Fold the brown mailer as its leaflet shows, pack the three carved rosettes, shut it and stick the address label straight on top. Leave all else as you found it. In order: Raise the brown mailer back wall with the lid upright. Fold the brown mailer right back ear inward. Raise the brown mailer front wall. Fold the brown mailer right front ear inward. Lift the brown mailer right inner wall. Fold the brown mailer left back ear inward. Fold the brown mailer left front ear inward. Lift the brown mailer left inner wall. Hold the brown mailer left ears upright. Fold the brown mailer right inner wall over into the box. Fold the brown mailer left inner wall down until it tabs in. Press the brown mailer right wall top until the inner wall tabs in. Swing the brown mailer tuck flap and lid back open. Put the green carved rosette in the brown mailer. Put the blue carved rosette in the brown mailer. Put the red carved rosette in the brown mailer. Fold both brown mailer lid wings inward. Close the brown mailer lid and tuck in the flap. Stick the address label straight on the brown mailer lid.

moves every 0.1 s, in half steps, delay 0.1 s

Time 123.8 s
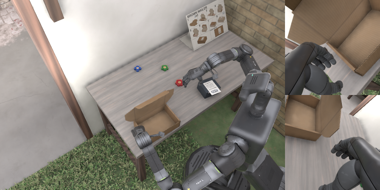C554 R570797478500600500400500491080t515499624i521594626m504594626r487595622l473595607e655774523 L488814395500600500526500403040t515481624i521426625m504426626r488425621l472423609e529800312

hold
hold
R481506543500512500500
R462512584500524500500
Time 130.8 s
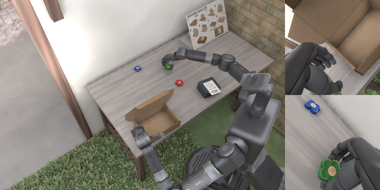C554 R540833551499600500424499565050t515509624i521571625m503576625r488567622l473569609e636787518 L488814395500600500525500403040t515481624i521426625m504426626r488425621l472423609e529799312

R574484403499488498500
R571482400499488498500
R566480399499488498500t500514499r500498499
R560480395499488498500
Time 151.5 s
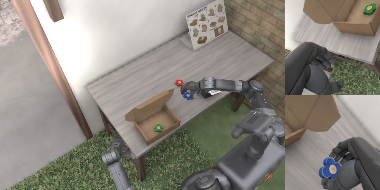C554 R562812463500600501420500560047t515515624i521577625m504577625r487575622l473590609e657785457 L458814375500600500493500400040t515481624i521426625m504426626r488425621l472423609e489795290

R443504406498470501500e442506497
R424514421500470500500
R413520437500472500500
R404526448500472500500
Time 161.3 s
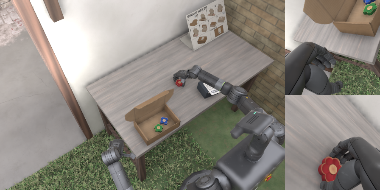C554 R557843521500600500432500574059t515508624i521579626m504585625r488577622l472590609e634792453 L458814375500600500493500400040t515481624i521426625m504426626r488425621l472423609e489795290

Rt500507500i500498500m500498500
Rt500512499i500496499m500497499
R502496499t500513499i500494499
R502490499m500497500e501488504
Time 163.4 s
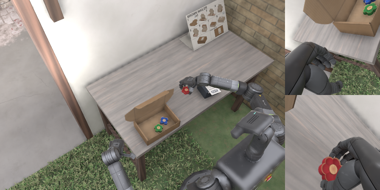C554 R564824484499600501429499571056t515510624i521578625m504584625r487576621l472590609e659790456 L458814375500600500493500400040t515481624i521426625m504426626r488425621l472423609e489795290

R477472381499494498500
R465476385
R457478388497496500500
R446482393499494498500e424496497
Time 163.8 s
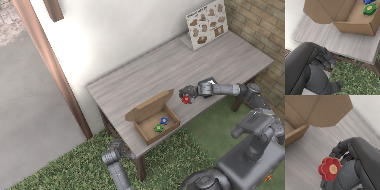C554 R560820464500600501428499569056t515510624i521578625m504584625r487576621l472590609e655790456 L458814375500600500493500400040t515481624i521426625m504426626r488425621l472423609e489795290

R436484400e411494492
R427488407500496500500e402494486
R420490412498496501500
R413496422498494501500
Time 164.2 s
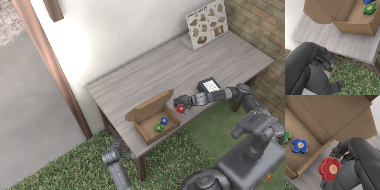C554 R546817441500600500425500566056t515510624i521578625m504584625r487576621l472590609e633790453 L458814375500600500493500400040t515481624i521426625m504426626r488425621l472423609e489795290

R406498430
R399502437500496500500
R394504445500496500500e401486450
R391508455501494502500e406484444
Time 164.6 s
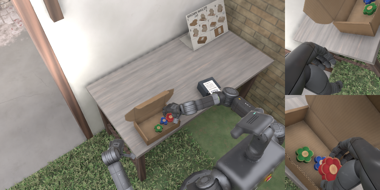C554 R526817428501600500423501564056t515510624i521578625m504584625r487576621l472590609e612788444 L458814375500600500493500400040t515481624i521426625m504426626r488425621l472423609e489795290

R390512466501494502500e412472442
R387518475e418454440
R395518487501496502500e427442442
R432512494e455458461
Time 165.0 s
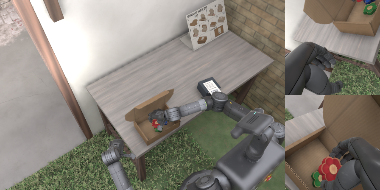C554 R504820421501600500421501562056t515510624i521578625m504584625r487576621l472590609e595780432 L458814375500600500493500400040t515481624i521426625m504426626r488425621l472423609e489795289

R474502501
hold
hold
hold
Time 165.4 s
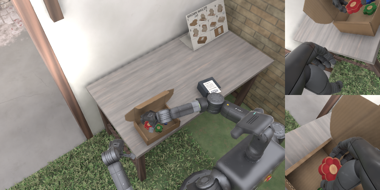C554 R497821421501600500421500561056t515510624i521578625m504584625r487576621l472590609e593778430 L458814375500600500493500400040t515481624i521426625m504426626r488425621l472423609e489795290

hold
hold
R504500502
hold
hold
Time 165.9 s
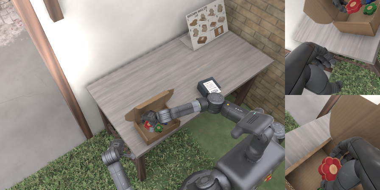C554 R498821421500600500421500561056t515510624i521578625m504584625r487576621l472590609e593778430 L458814375500600500493500400040t515481624i521426625m504426626r488425621l472423609e489795290

hold
R500534503e499508498
R498570504e499526496
R498590504e499540491
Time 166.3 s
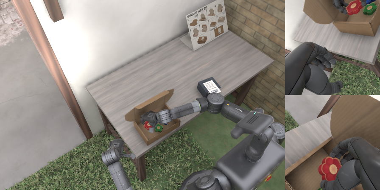C554 R497828421500600500421500561056t515510624i521578625m504584625r487576621l472590609e593780430 L458814375500600500493500400040t515481624i521426625m504426626r488425621l472423609e489795290

R498578504
R500560503
R503542500t499509500i499495500m501497500r501499500
R503524500t500503500i500498500m500499500r500499500
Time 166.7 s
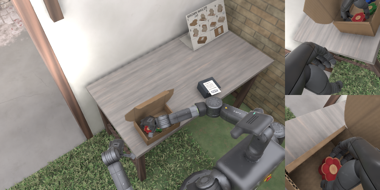C554 R497841422500600500421500561056t515510624i521578625m504584625r487576621l472590609e593787428 L458814375500600500493500400040t515481624i521426625m504426626r488425621l472423609e489795290

Rt500499500i500501500m500501500r500501500
Rr500501500l500501499
Rt500499500i500502500m500502500r500502500l500502499
Rt500498500i500503500m500503500r500503500l500504499
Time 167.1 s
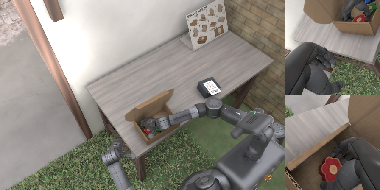C554 R497842422500600500421500561059t515508624i521579625m504585625r488577622l473589609e593788428 L458814375500600500493500400040t515481624i521426625m504426626r488425621l472423609e489795290

R502498499t500495500i500507500m500506500r500508500l499507497
Rt500496500i500508500m500504500r500512500
Rt500498500i500506500m500501500l500502499
Rl500499501
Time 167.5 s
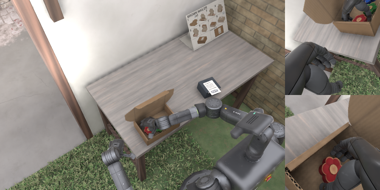C554 R497842422500600500421500561070t515504624i521588626m504590625r487588622l472595606e593788428 L458814375500600500493500400040t515481624i521426625m504426626r488425621l472423609e489795290

Rl500498501
Rl500496502
hold
hold
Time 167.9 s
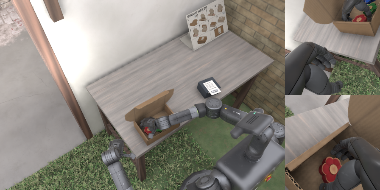C554 R497842422500600500421500561070t515504624i521588626m504589625r487590621l472592608e593788428 L458814375500600500493500400040t515481624i521426625m504426626r488425621l472423609e489795290

R505452494t500506500i500495500m500494500r500494500l501492501 L501480522508486484500t500499500i500501500m500501500r500504500l500504500
R512406489498502501500t500512500i500489500m500489500r500489500l500488501 L500462542520474469500t500495499i500503499m500502499
R525382494497504507500t500512500i500489500m500488500r500488500l500488500e520444535 L501452556525466460500t500498500i500502500m500503500r500501500l500502500
R545396505495506511500t500511500i500488500m500488500r500488500l500490500e539444551 L502456558525466460500t500498500m500501500r500501500l500501500
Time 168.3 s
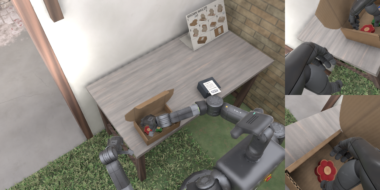C554 R499828420498600499421499562050t515514624i521579626m504579626r487580622l472579609e594781431 L458809382516598511508510401035t515478624i521428625m504427625r488428621l472427609e488797294

R573414519490510520500t500509500i500495500m500495500r500495500l500496500e575462574 L501460560524466458500t500493499i500504500m500502500
R596434532485514528500t500502500i500494500m500495500r500495500l500496500e605490585 L501462560524466458500t499500500i501500500m500501500
R609444543483516534500t500503500i500497500r500497500e628510586 L503464562525466460500t500494499i500503499m500503499
R609446545484516536500t500501500m500499500e632518571 L503466562525464460500t500502501i500499500m500501500
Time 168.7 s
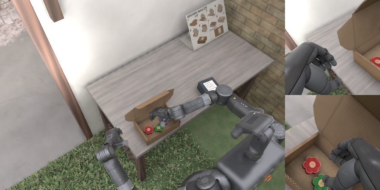C554 R514813426481598493428491569036t515521624i521571626m504571626r487572622l472573609e613777447 L459801395538586534535520409030t515475624i521430625m504429625r488429621l472427609e489800301

R605446550483518534500t500507499i500496499m500498499e634520557 L503470562525464460500
R604446553483518534500t500501500i500499500m500499500e639520543 L504474564527464459500
R600446561483516534500t500501500i500501500e640518531 L506478567527466459500
R595448565483516534500t500499500e639518519 L507480561524468461500t500501500
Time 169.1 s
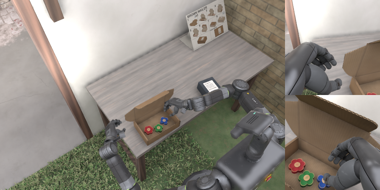C554 R533802436456589486440483578031t515524624i521569625m504570625r487571622l472573609e640781456 L459795409548566558562522424031t515476624i521430625m504430625r488429621l472427609e491806306

R589450574483516534500e635516507 L506488540514480475500
R583452581481518536500e630514496 L504496517
R568456592483518534500e614512487 L501496502502498499500
R549470600483516534500e592518484
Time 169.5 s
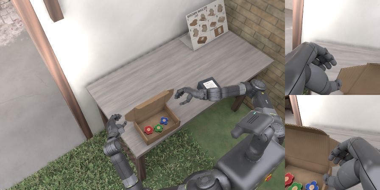C554 R548792452435574482454480587032t515524624i521570625m504570625r487571622l472573609e665784456 L460793415550556566570519431032t515477624i521430625m504430625r488429621l472427609e492808309

R517498606484516536500e554532483
R488520597484516533500
R483522562489512523500
R490510524
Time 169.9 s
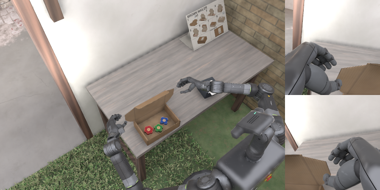C554 R548793470419557483467481592032t515524624i521570625m504570625r487571622l472573609e672790454 L460793415550556567571519432032t515477624i521430625m504430625r488429621l472427609e492809309

hold
hold
hold
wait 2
R500500497
